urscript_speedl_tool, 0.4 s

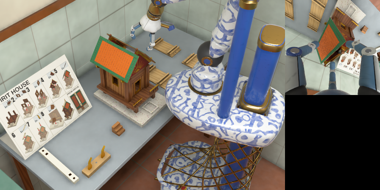R 9 1027 1363, -24 95 19, -62 0 -78, 79, tips 0 -48 147, 42 24 147, -41 24 147. Base. Camera 1408, 0 71 70, 100 0 0

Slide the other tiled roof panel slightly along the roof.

speedl(in_tool([-0.015, 0.006, -0.012, 0.00, 0.00, 0.00]), a=5)
rq_move(111)
set_thumb([0.000, 0.000, 0.000])
set_index([0.000, 0.000, 0.000])
set_middle([0.000, 0.000, 0.000])
set_base([0.000, 0.000, 0.000])
